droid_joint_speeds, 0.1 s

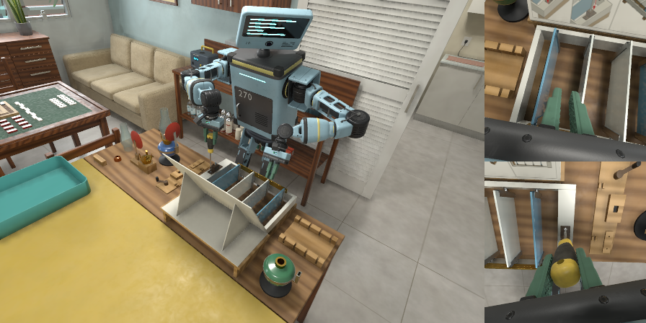R joints 101 -2 -83 67 -93 96 53, 489 62 273, 1 0 -100, 27 -96 1, 32. L joints 85 78 -90 132 -135 70 62, 419 362 188, 53 11 -84, 1 -99 -13, 13. Torso joints 502. Base. Camera 1250 805 942, -65 -47 -59, -63 78 7

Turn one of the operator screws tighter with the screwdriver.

[0.02, 0.01, -0.03, 0.03, 0.03, -0.04, -2.06, 1.00, 0.00, 0.00, 0.00, 0.00, 0.00, 0.00, 0.00, 0.88, 0.000, 0.000, 0.000, 0.00]
